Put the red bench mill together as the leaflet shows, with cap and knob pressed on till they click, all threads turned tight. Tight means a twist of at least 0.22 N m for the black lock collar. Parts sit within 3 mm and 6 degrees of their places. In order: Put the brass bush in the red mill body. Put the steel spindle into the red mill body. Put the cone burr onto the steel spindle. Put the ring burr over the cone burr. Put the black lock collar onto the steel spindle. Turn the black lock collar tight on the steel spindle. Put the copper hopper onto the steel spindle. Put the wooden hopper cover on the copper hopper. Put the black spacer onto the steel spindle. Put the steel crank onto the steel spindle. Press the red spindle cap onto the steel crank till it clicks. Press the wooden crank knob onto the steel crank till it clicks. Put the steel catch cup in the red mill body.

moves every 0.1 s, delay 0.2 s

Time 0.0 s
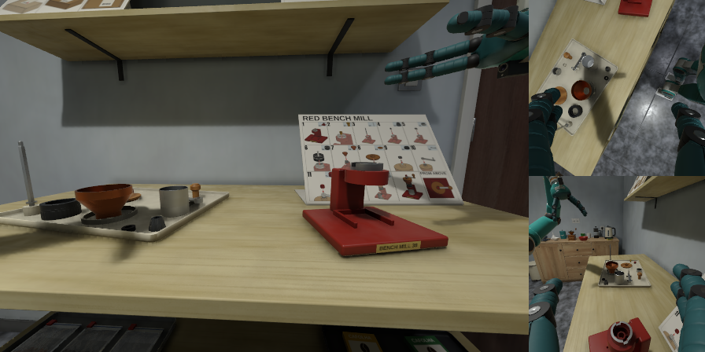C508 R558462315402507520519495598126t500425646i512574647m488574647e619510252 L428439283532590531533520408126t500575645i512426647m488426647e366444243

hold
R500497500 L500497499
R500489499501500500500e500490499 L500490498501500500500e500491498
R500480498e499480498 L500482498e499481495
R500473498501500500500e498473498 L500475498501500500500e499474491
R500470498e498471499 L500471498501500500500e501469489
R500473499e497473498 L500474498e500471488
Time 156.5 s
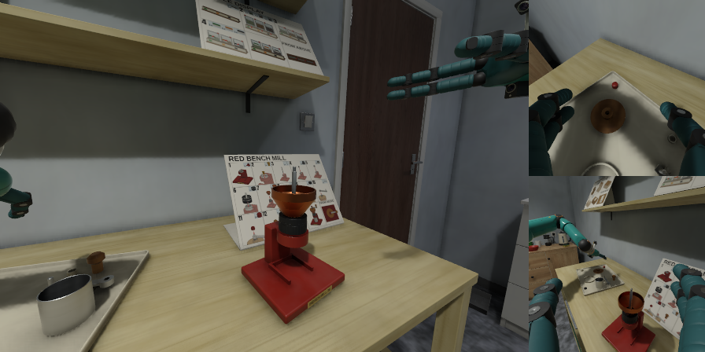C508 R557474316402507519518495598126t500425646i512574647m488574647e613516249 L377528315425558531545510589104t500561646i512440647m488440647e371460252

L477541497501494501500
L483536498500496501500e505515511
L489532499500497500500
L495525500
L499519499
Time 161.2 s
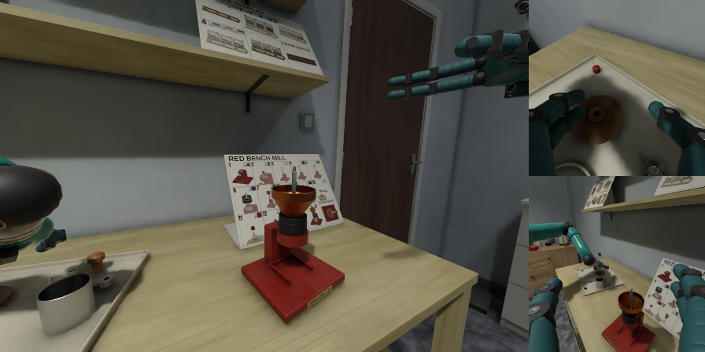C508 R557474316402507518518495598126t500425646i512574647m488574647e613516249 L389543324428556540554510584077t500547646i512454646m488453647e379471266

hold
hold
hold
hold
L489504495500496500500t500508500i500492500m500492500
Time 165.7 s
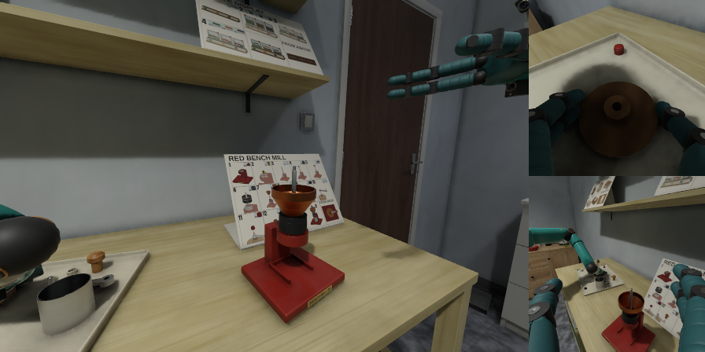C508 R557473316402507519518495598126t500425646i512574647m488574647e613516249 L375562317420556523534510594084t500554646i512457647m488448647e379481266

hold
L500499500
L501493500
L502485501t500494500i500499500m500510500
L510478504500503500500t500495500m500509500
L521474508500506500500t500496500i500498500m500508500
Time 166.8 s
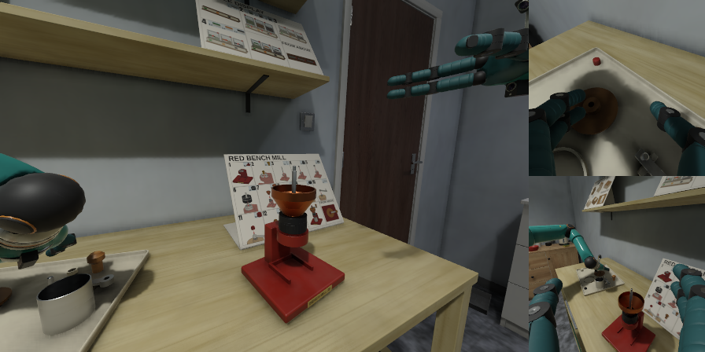C508 R558473316402507519518495598126t500425646i512574647m488574647e613516249 L391546323425556535547510588078t500549646i512454647m488454646e381475269

L498500499t500498500i500501500m500501500
L494499497499501502500t500490500i500509500m500510500
L488500494497502504500t500488500i500512500m500512500
L485500491497502505500t500490500i500512500m500512500
L484500491498502506500t500489500i500512500m500512500
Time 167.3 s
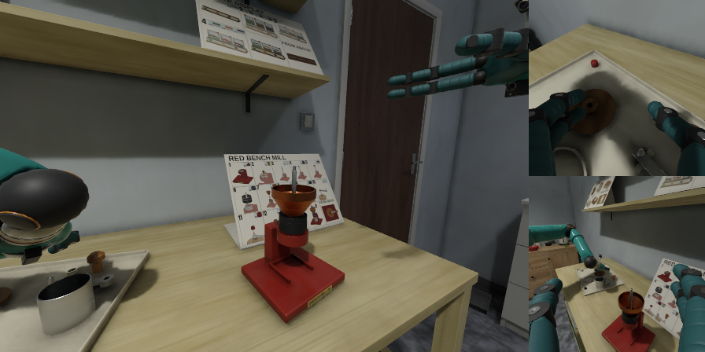C508 R558473316402507519518495598126t500425646i512574647m488574647e613516249 L388546322423554534548513587064t500541646i512460647m488460646e380475267

L485501492497503506500t500488500i500512500m500511500
L485502492497503506500t500496499i500503499m500503499
L485503492498502505500t500487497i500510498m500510498
L485506492499502505500t500498500i500502500m500501500
L488510494500501504500t500489498i500509499m500508499
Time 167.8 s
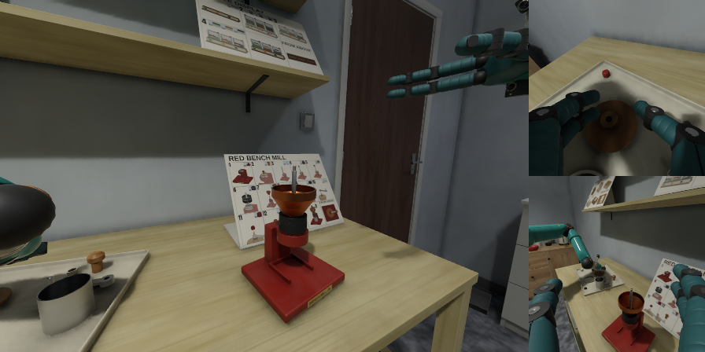C508 R557473316402507519518495598126t500425646i512574647m488574647e613516249 L380547317420548535550522584039t500528645i512472646m488472646e377474264

L492514495499501503500t500502501i500500501m500500501
L496515497t500502501
L499514499i500497501m500498501
L500509500
hold
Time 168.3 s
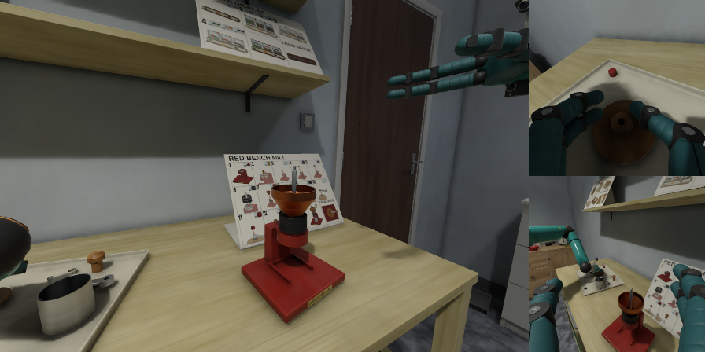C508 R557473316402507519518495598126t500425646i512574647m488574647e613516249 L376553315418544536550526583032t500525645i512476647m488476646e377478263

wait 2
L500501500
L500503500
L500505500501500501500
L500505500
L500505500
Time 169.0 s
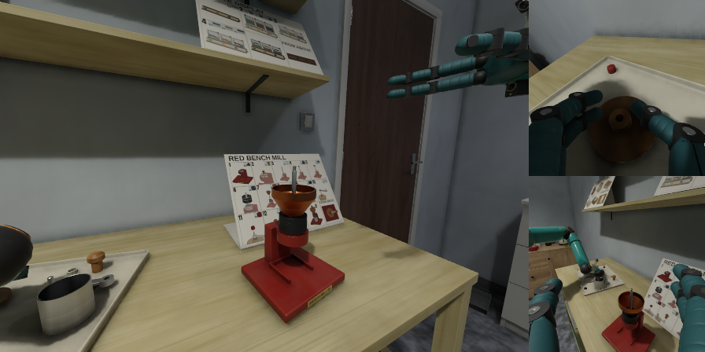C508 R557473316402507519518495598126t500425646i512574647m488574647e613516249 L376555315418544536550525583033t500526646i512475647m488476646e377480264

L500505500
L500505500
L500505500
L500505500
L500505500
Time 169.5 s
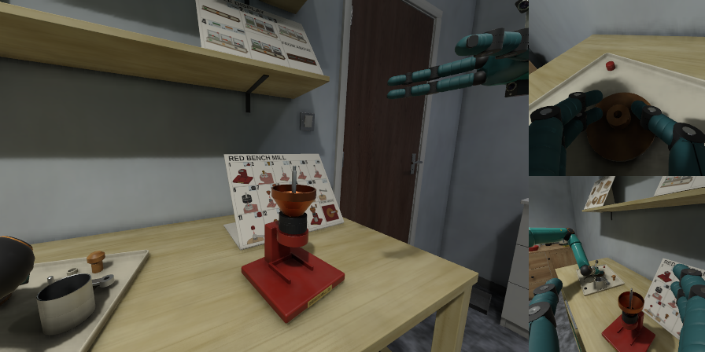C508 R557473316402507519518495598126t500425646i512574647m488574647e613516249 L376558315418543537550525583033t500526646i512475647m488476646e378482265

L500505500
L500505500
L500500500
hold
hold
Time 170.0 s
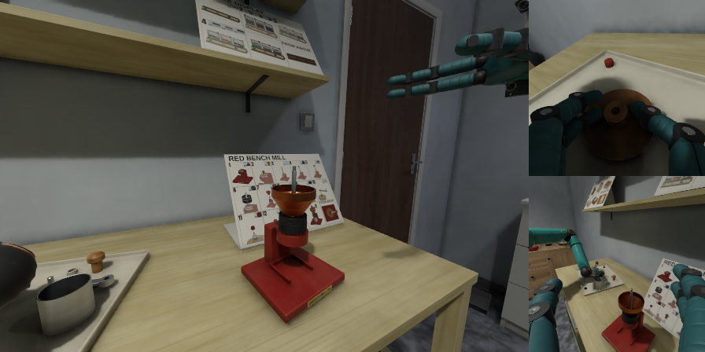C508 R558473316402507519518494598126t500425646i512574647m488574647e613516249 L376560316418543537550525583032t500525645i512475647m488476646e378483265

Lt500502500
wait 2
Lt500497500i500504500m500504500
L500501500t500496500i500505500
Li500505500m500505500
Lt500496500i500505500m500505500
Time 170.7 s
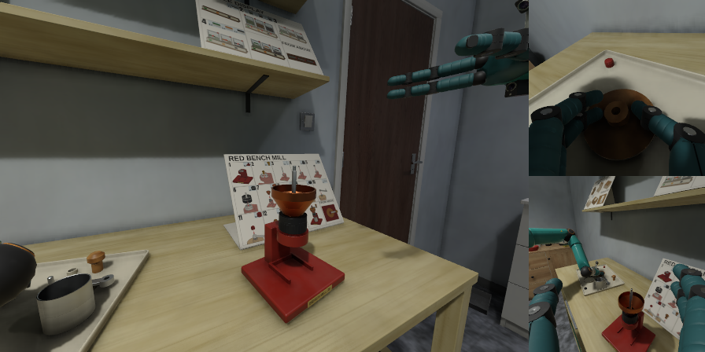C508 R557473316402507519518495598126t500425646i512574647m488574647e613516249 L376559315418543537550525583029t500524645i512478647m488478646e378483265

Lt500496500m500499500
Lt500499500i500501500m500501500
Lt500497499i500502499m500503499
Lt500495498i500504498m500508498
Lt500494498
Lt500494498i500504499m500508498
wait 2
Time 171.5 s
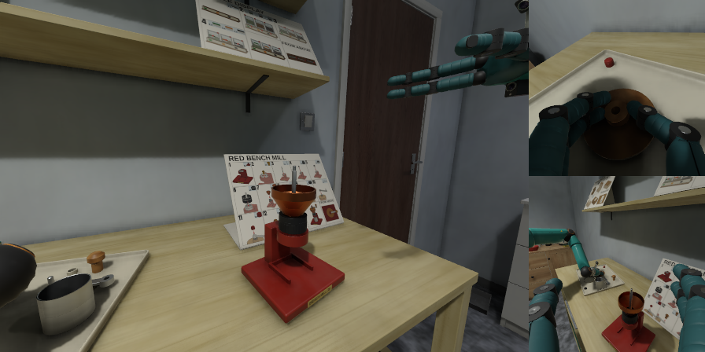C508 R557473316402507519518495598126t500425646i512574647m488574647e613516249 L376560315418543537550525583020t500520645i512486645m488479647e378483265

L500493500t500494498i500501500m500508498
L500485500i500501500
L500482500
L500484500
L500491500
L500497500
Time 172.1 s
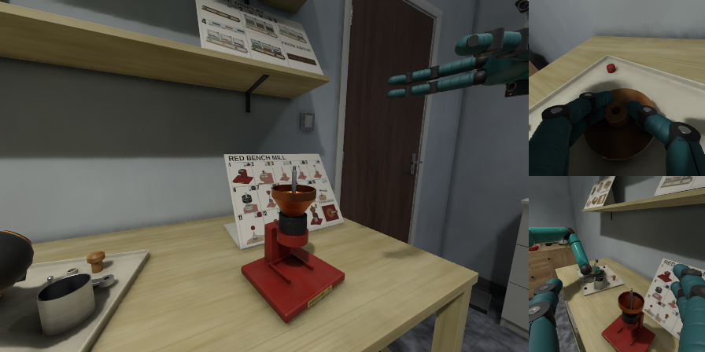C508 R557473316402507519518494598126t500425646i512574647m488574647e613516249 L376554315418543537550525583019t500520645i512488645m488479647e377479263

hold
hold
L505494503500501500500
L511488505500503500500
L521484509500506500500
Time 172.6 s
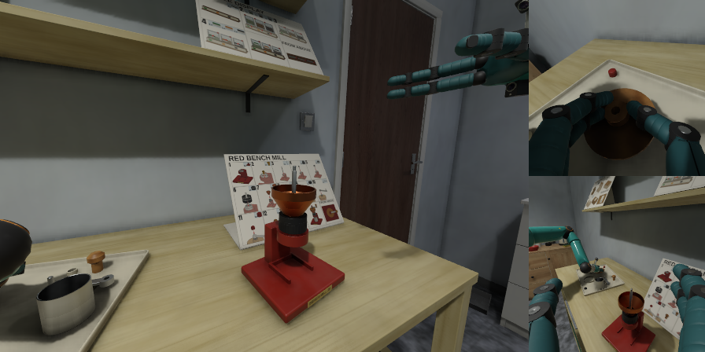C508 R557473316402507519518495598126t500425646i512574647m488574647e613516249 L376551316418543537551525582019t500520645i512488645m488479647e377478263

L530483513500508500500
L539481517499510500500
L543479518499512500500
L545478518500512500500
L546478518500512500500e519490518
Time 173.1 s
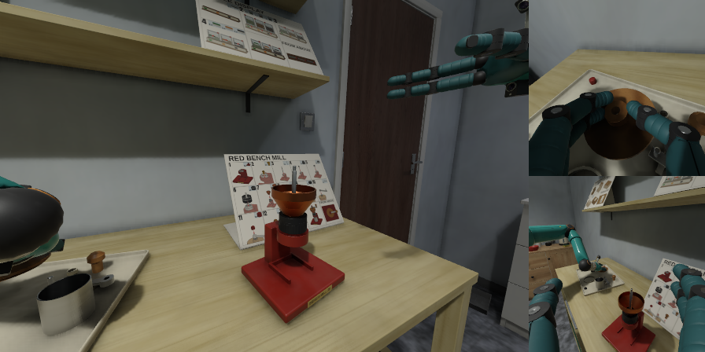C508 R557473316402507519518495598126t500425646i512574647m488574647e613516249 L394541324425544550564526573019t500520645i512488645m488479647e381475268

L547478517500512500500e524482520
L547478516500512500500e527477520
L547478515500512500500e527478518
L548479515500512500500e525484515
L548479514500512500500e523488513
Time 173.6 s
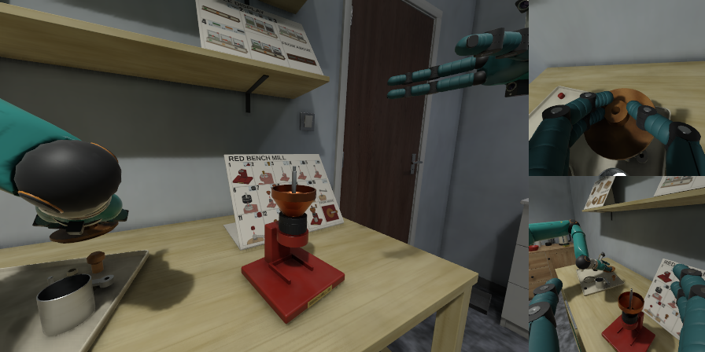C508 R557473316402507519518495598126t500425646i512574647m488574647e613516249 L420529333439544566579526556019t500520645i512488645m488479647e394466279

L548479513500512500500e523489512
L548480512499512500500
L548478512500512500500
L549479511500512500500
L550479510500512500500
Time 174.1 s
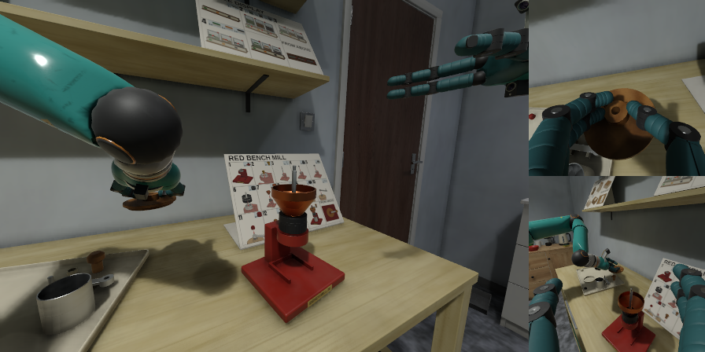C508 R557473316402507519518494598126t500425646i512574647m488574647e613516249 L447517341455544578589526537019t500520645i512488645m488479647e407460285

L549480509500512500500
L549480508499512500500
L549479507500512499500e526487504
L549480506500511500500
L547481506500511500500
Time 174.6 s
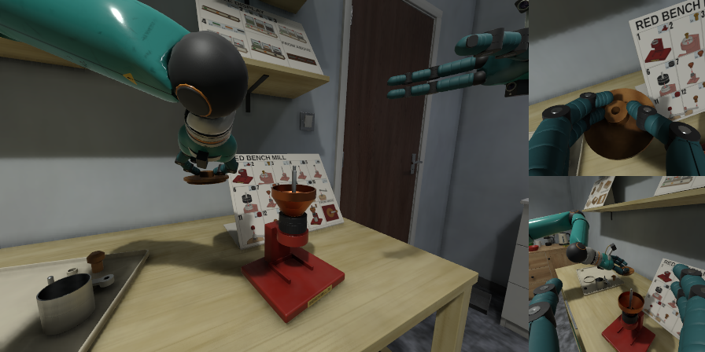C508 R557473316402507519518495598126t500425646i512574647m488574647e613516249 L475506346473544586595526516019t500520645i512488645m488479647e421454289

L544482505500511500500
L539484504500509500500
L535486502500508500500
L531489502500508500500
L527493501500507499500t500494499m500509497
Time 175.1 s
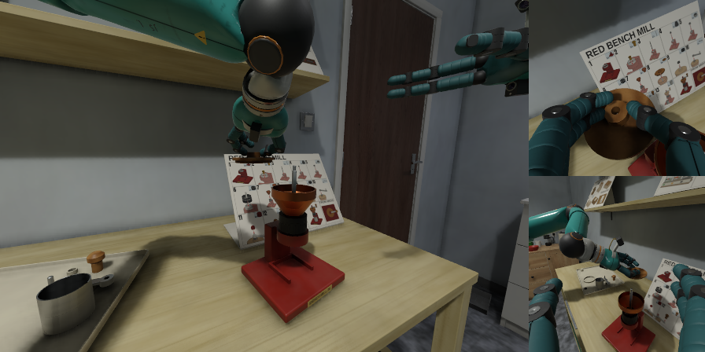C508 R557473316402507519518495598126t500425646i512574647m488574647e613516249 L499496348489545589596527499019t500520645i512488645m488479647e434450290

L518500501500504499500
L511506501500503500500
hold
L501502500
hold
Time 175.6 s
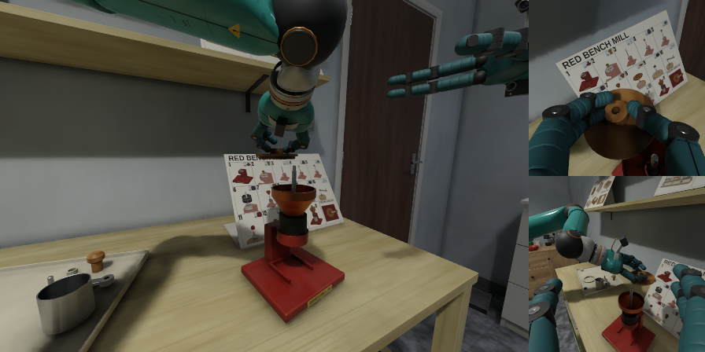C508 R557473316402507519518495598126t500425646i512574647m488574647e613516249 L508496349496545589596527491019t500520645i512488645m488480647e439451291

hold
L506501491
L512501482
L515500479
L514500480
L511501484
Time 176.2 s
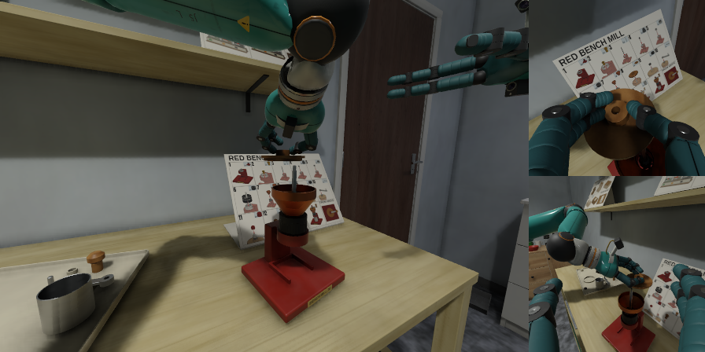C508 R558473316402507519518495598126t500425646i512574647m488574647e613516249 L512496343496545589596527491019t500520645i512488645m488480647e443451291

L508501489
L504501494
hold
hold
hold
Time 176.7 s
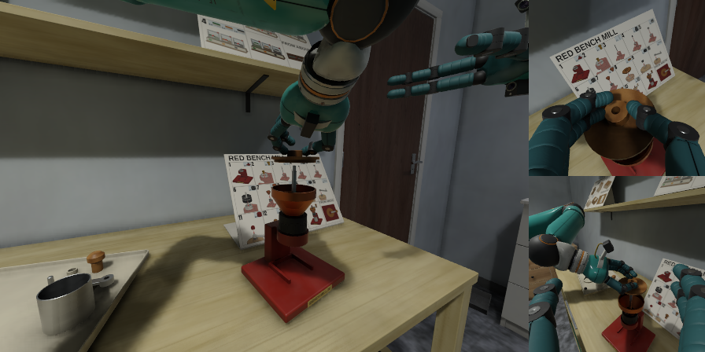C508 R557473316402507519518495598126t500425646i512574647m488574647e613516249 L516497338496545589596527491019t500520645i512488645m488480647e447451290

L500501500
L500503500
L500505500
L500505500
L500505500
L500505500
L500505500
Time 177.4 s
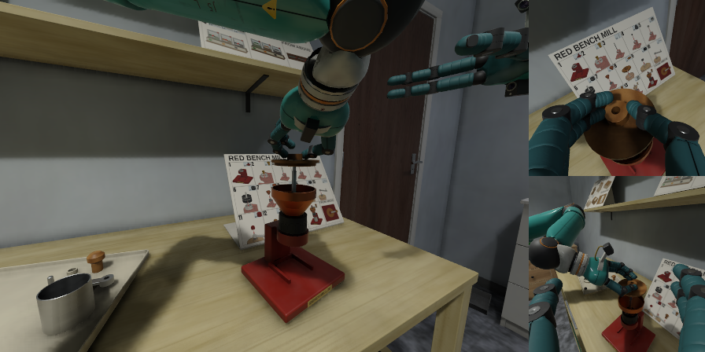C508 R557473316402507519518495598126t500425646i512574647m488574647e613516249 L516499338496545589596527491019t500520645i512488645m488480647e447452291

L500505500
L500506500
L500505500
L500505500
L500505500
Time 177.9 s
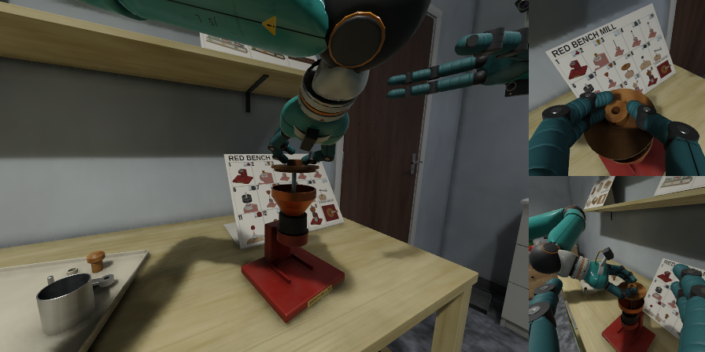C508 R557473316402507519518495598126t500425646i512574647m488574647e613516249 L516502338496545589596527491019t500520645i512488645m488480647e448454291

L500505500
L500505500
L500505500
L500505500
L500505499
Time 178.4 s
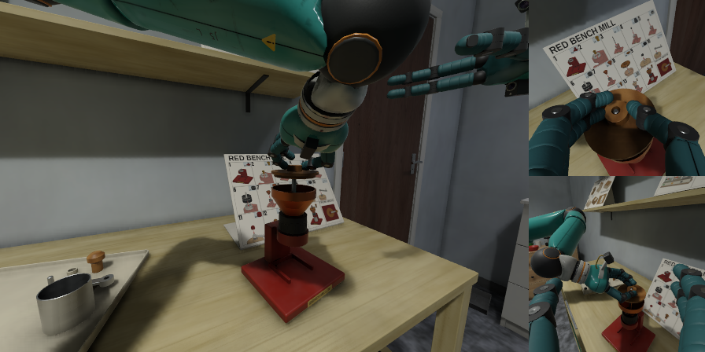C508 R557473316402507519518495598126t500425646i512574647m488574647e613516249 L516504338496545589596527491019t500520645i512488645m488480647e448455292

L500506499
L500506500
L500505500
L500504500e503499499
L500505500
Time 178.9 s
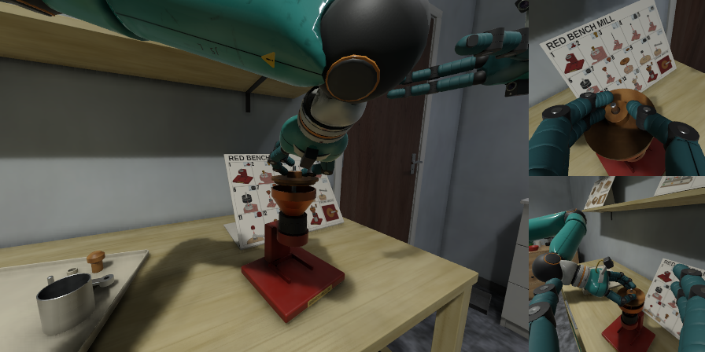C508 R557473316402507519518495598126t500425646i512574647m488574647e613516249 L516508338496545589596527491019t500520645i512488645m488480647e448457292

L500505500
L500506500
L500504500
L500505500
L500505500
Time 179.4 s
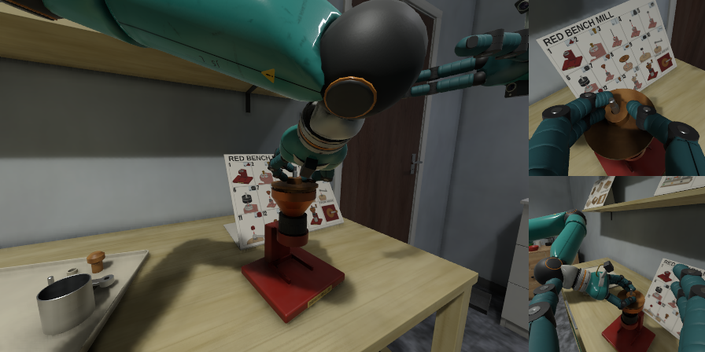C508 R557473316402507519518495598126t500425646i512574647m488574647e613516249 L516511338496545589596527491019t500520645i512488645m488480647e449458292

L500500500
L500497500
hold
hold
hold
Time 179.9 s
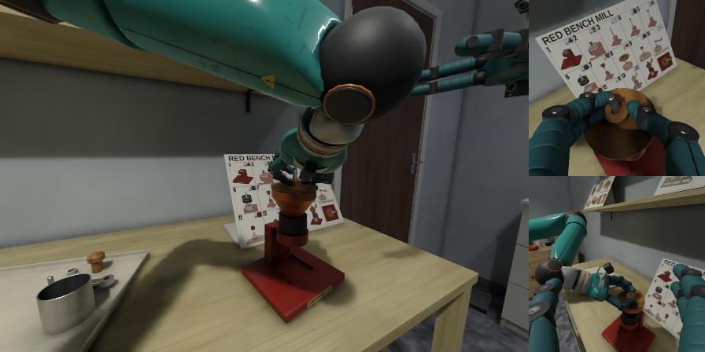C508 R557473316402507519518495598126t500425646i512574647m488574647e613516249 L516511338496545589596527491019t500520646i512487645m488480647e449459292

hold
Lm500507498
Lt500498500m500503500
Lt500501500i500499500m500499500
Lt500502500i500498500m500498500
Lt500503499i500496500m500497499
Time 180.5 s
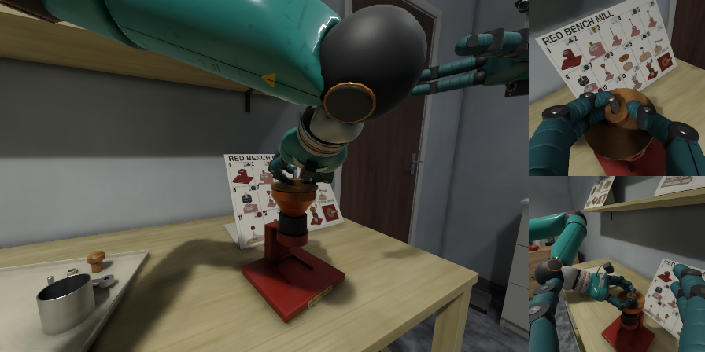C508 R557473316402507519518495598126t500425646i512574647m488574647e613516249 L516511338496545589596527491021t500521646i512487645m488479647e449458292

Lt500504500i500495500m500496500
Lt500506500i500490501m500495500
Lt500504500i500491501m500497500
Li500492501
hold
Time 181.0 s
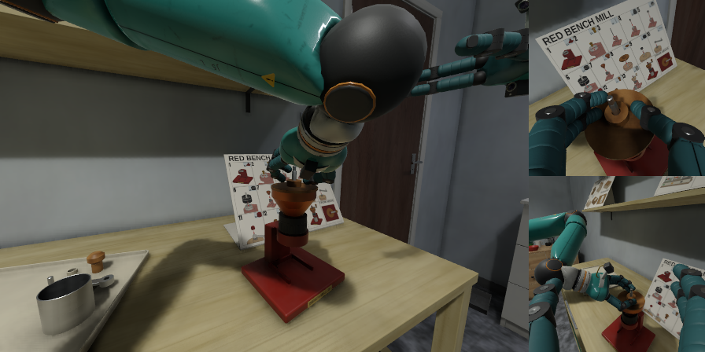C508 R557473316402507519518495598126t500425646i512574647m488574647e613516249 L516511338496545589596527491034t500527646i512478646m488474647e449458292

L500499499
L500492497
L500484494
L501480489
L500480484
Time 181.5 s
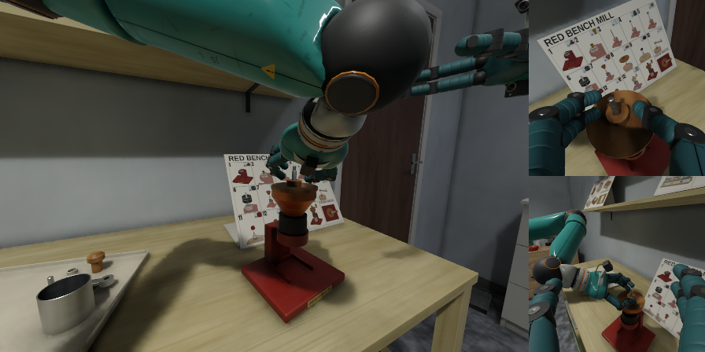C508 R557473316402507519518495598126t500425646i512574647m488574647e613516249 L516508336496545589596527491036t500527645i512474646m488474647e449456292

L500483484
L501488486
L501494492
L501498497
hold
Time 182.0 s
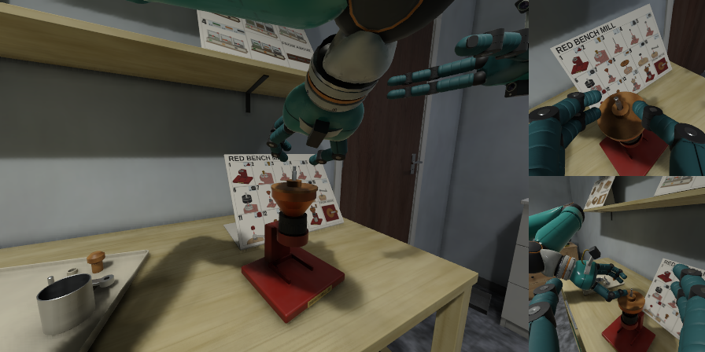C508 R557473316402507519518495598126t500425646i512574647m488574647e613516249 L516500329496545589596527491036t500527645i512474646m488474647e449451290

L500500500
hold
Lt500506502i500494502m500494502
Lt500520504i500479504m500480504
Lt500534503i500465503m500466503
Lt500539499i500464499m500464499
Lt500527497i500470496m500470496
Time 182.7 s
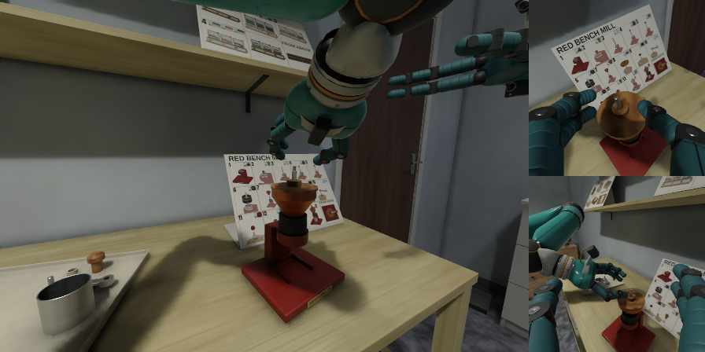C508 R557473316402507519518495598126t500425646i512574647m488574647e613516249 L516500329496545589596527491059t500539649i512462650m488462650e449451290

Lt500516497
Lt500509497
hold
L499499500t500498499i500503500m500502500
L492494497498499500500t500488500i500512500m500511500
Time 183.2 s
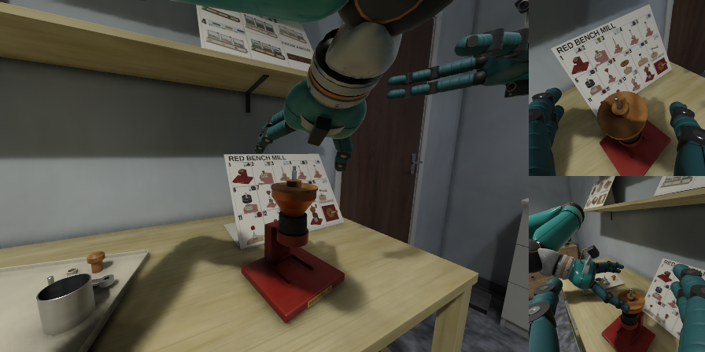C508 R557473316402507519518495598126t500425646i512574647m488574647e613516249 L516500329496545589596527491126t500575646i512427647m488427647e449451290

L483488493496498501500t500487500m500511500
L474488490494497502500t500489499i500510499m500510499
L467492488492496502500t500493499i500510499m500510499
L464493487490496502500t500494500i500511500m500511500
L464492487490496501500t500495500i500512500m500512500
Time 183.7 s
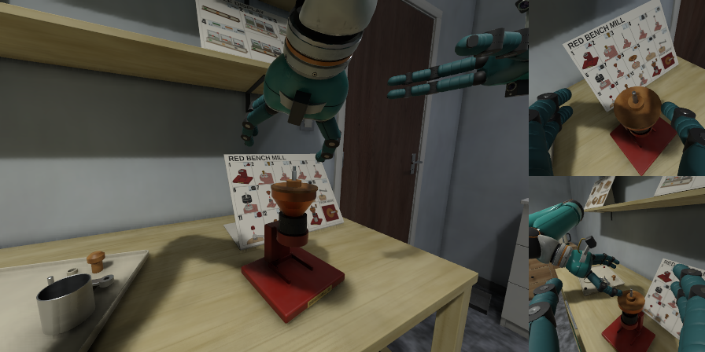C508 R557473316402507519518495598126t500425646i512574647m488574647e613516249 L506496325492552585596528492102t500560645i512442647m488441647e440447289

L465490487491496501500t500494500i500513498m500512499
L465490487491495501500t500493500i500512494m500512495
L465491487490495500500t500492500i500513488m500512489
L465492487490495500500t500491499i500512486m500513485
L464494487490495500500t500491496i500511490m500511489
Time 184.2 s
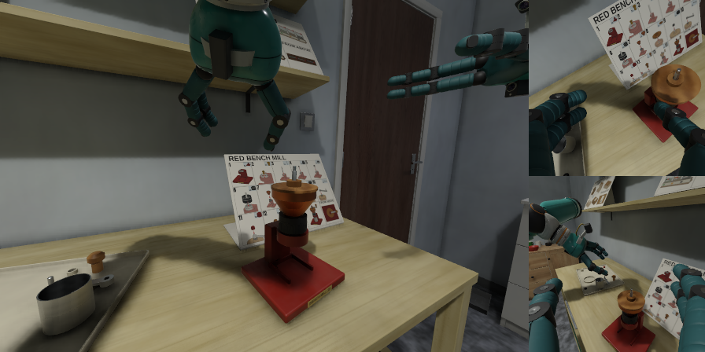C508 R557473316402507519518495598126t500425646i512574647m488574647e613516249 L488491317486565575596528494076t500552645i512459643m488458644e425443286

L464496487490495499500t500491492i500510495m500511494e465495484
L464499487490495499500t500490489i500510498m500510498
L464501487490495499500t500488487i500506499m500506499
L464507487490495498500t500490492i500505500m500506500
L465511487491495497500t500492495i500504500m500504500
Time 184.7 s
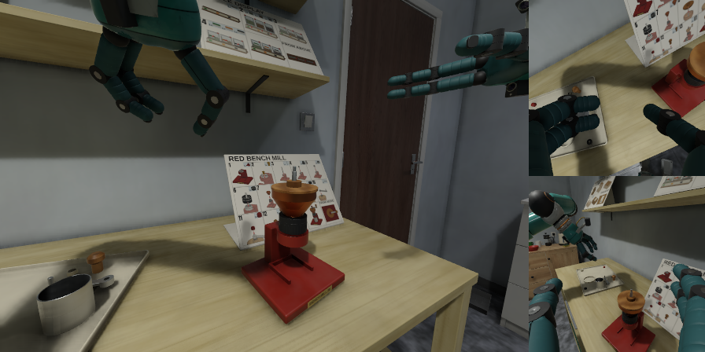C508 R558473316402507519518495598126t500425646i512574647m488574647e613516249 L466490309481579558597525498041t500535634i512477631m488476631e402442276

L468516488492495498500t500494499i500503500
L469520489492495498500t500495500
L471523490492495497500t500496500
L473526490493496497500t500496499i500502499m500502499
L475528490493496497500t500498500i500501500m500501500
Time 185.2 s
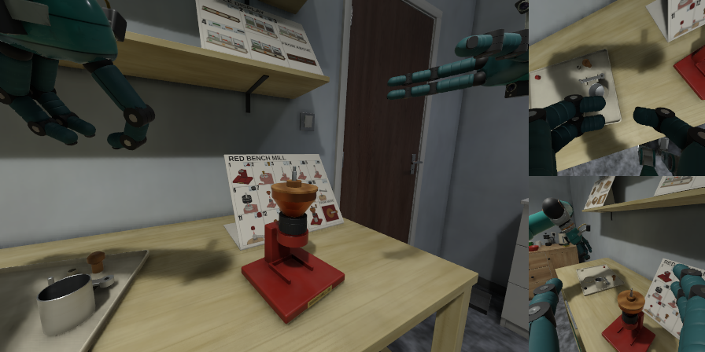C508 R558473316402507519518495598126t500425646i512574647m488574647e613516249 L448500302481588543598519504027t500525630i512480631m488480631e385447265

L477529491494496497500t500498499i500502499m500502499e481510481
L479532492495496498500t500494498i500504498m500505498e484507483
L481533492495497498500t500498500i500499500m500499500e486510485
L483534493496497498500t500499501i500498501e488512488
L485535494496498498500
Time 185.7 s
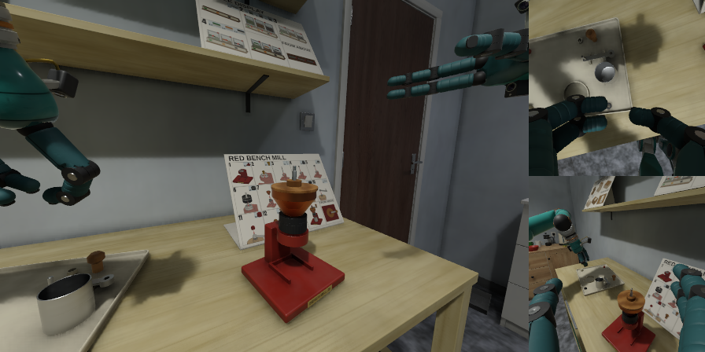C508 R557473316402507519518495598126t500425646i512574647m488574647e613516249 L437515297483593533598515508020t500520628i512483629m488483629e377451257

L487537495496498498500
L488536496497498498500
L488537495498498498500
L488537495498498498500
L489537495498498498500
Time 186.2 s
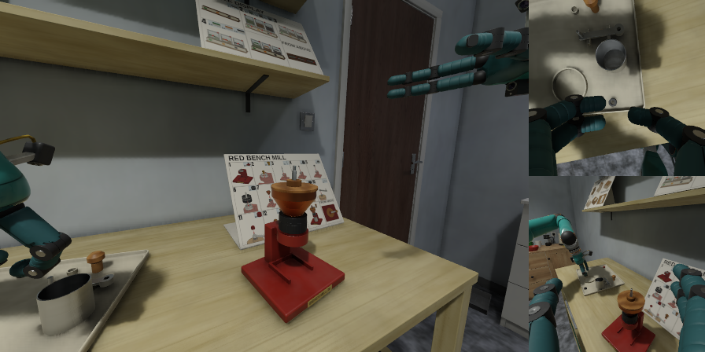C508 R557473316402507519518494598126t500425646i512574647m488574647e613516249 L428537294485596525599512512023t500520629i512481630m488481630e371460252

L490537496498498498500
L492535496498498498500
L494533497498499499500e501511505
L496527498
L499520500
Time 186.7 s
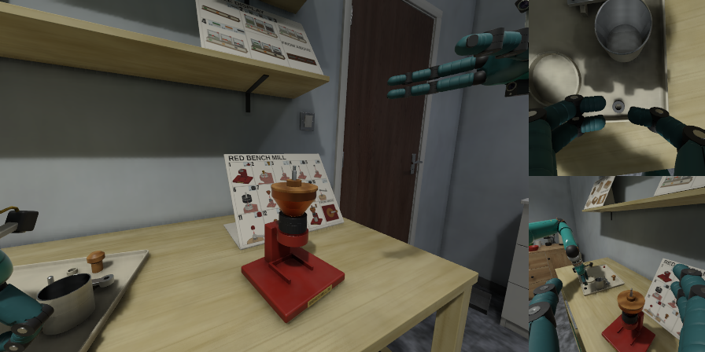C508 R557473316402507519518495598126t500425646i512574647m488574647e613516249 L423557292487597521598510515023t500520629i512481630m488481630e370467252

L500512500
hold
L500500500
hold
hold
L501501500
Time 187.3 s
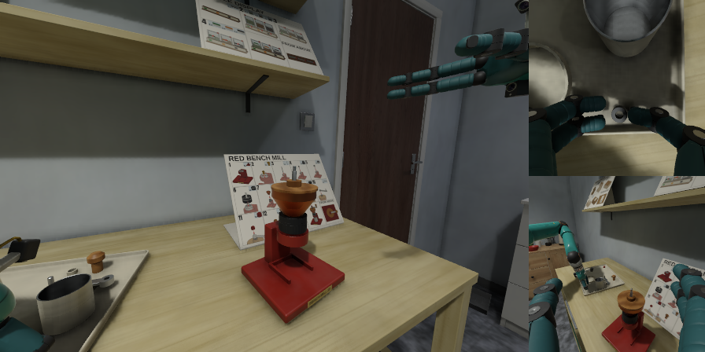C508 R557473316402507519518495598126t500425646i512574647m488574647e613516249 L423563292487597521598510514023t500520629i512481630m488481630e370470254

L501503500500500499500
L501505499
L500505499
L500505500
L500505501
L501505500
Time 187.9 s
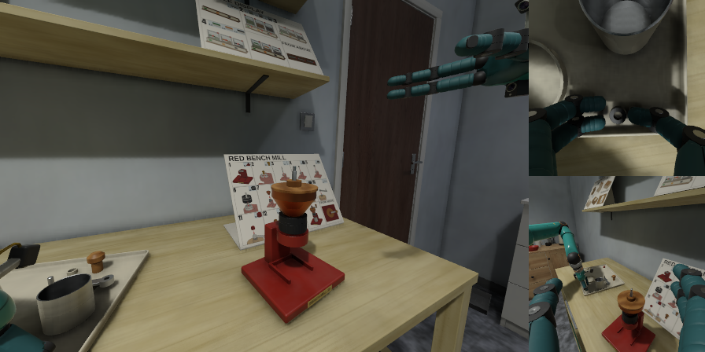C508 R557473316402507519518495598126t500425646i512574647m488574647e613516249 L423565292488597521599509515023t500520629i512481630m488481630e371472254

L501505500
L500505500
L500505500
L500500500
L499499500m500500501
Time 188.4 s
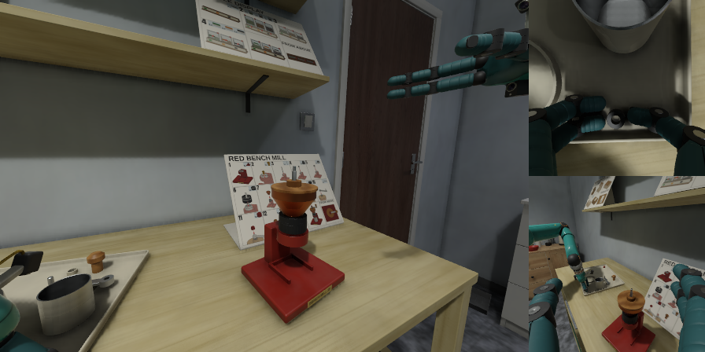C508 R558473316402507519518494598126t500425646i512574647m488574647e613516249 L424567292488597521599509514022t500519628i512481630m488480630e371473255

Lt500501501
Lt500501501
hold
Lt500501501
Lt500495500i500505500m500505500
hold
Li500505500m500505500
